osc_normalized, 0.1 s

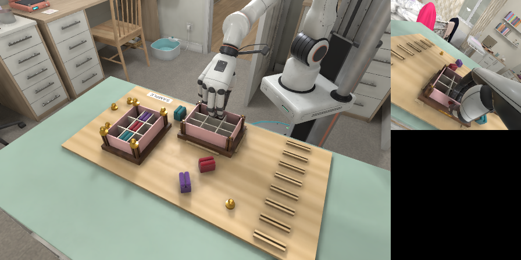R 535 147 78, 2 5 -100, 77 64 5, 12, tips 21 49 177, 33 83 178, 9 83 178, -14 58 90, -31 55 83. Camera 853 740 632, -25 -67 -70, -94 35 1

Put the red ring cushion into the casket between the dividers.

[0.000, 0.000, 0.000, 0.000, 0.000, 0.000, 0.82, 0.000, 0.000, 0.000, 0.000, 0.000, 0.000, 0.000, 0.000, 0.000, 0.000, 0.000, 0.007, 0.000, 0.000, 0.000]
